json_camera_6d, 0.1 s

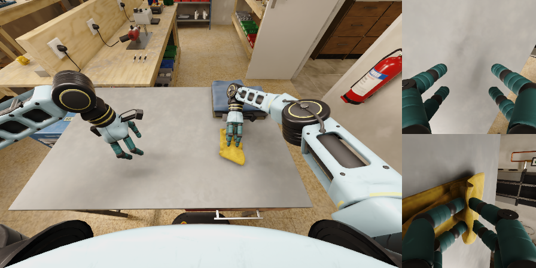R 137 39 581, -8 100 0, -6 0 -100, 1, tips 19 -11 130, 19 6 132, -19 9 132, -19 -10 130. L -229 38 456, 14 57 81, 34 74 -58, 58, tips 19 37 131, 19 -37 131, -19 -37 131, -19 38 131. Base. Head 0 55. Camera 662, 0 -57 -82
{"right": {"position": [0.137, 0.039, 0.581], "rotation": [0.995, 0.085, -0.057, -0.057, -0.003, -0.998], "gripper": 0.001, "thumb": [0.019, -0.011, 0.130], "index": [0.019, 0.006, 0.132], "middle": [-0.019, 0.009, 0.132], "ring": [-0.019, -0.010, 0.130]}, "left": {"position": [-0.229, 0.038, 0.456], "rotation": [0.929, -0.359, 0.090, 0.342, 0.742, -0.576], "gripper": 0.058, "thumb": [0.019, 0.037, 0.131], "index": [0.019, -0.037, 0.131], "middle": [-0.019, -0.037, 0.131], "ring": [-0.019, 0.038, 0.131]}, "base": [0.000, 0.000, 0.000], "head": [-0.001, 0.959]}

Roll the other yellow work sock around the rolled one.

{"right": {"position": [0.137, 0.038, 0.582], "rotation": [0.995, 0.082, -0.061, -0.065, 0.049, -0.997], "gripper": 0.000, "thumb": [0.018, 0.011, 0.118], "index": [0.019, -0.028, 0.105], "middle": [-0.019, -0.027, 0.106], "ring": [-0.019, 0.023, 0.108]}, "left": {"position": [-0.229, 0.038, 0.456], "rotation": [0.929, -0.359, 0.090, 0.342, 0.742, -0.576], "gripper": 0.058, "thumb": [0.019, 0.038, 0.131], "index": [0.019, -0.038, 0.131], "middle": [-0.019, -0.038, 0.131], "ring": [-0.019, 0.038, 0.131]}, "base": [0.000, 0.000, 0.000], "head": [-0.001, 0.958]}
